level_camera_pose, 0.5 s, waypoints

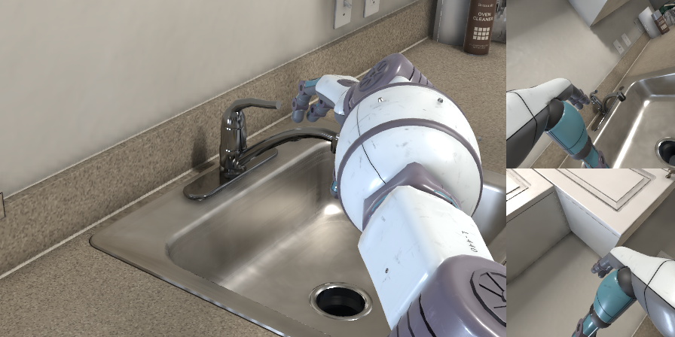R 330 326 1396, -99 -10 -5, -1 -37 93, 119, tips 21 -14 152, 30 130 154, 6 130 155. L 117 538 1106, -24 91 34, 27 40 -88, 119, tips 21 14 152, 30 -130 153, 6 -130 154. Camera 1650, 1 46 89, 100 -3 0
R583581599401490495499463593119t500500500i500500500m500500500 L529635527476591534527540412119t500500500i500500500m500500500

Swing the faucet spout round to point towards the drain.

R582582599401490495499463593119 L530634526476591534527540412119
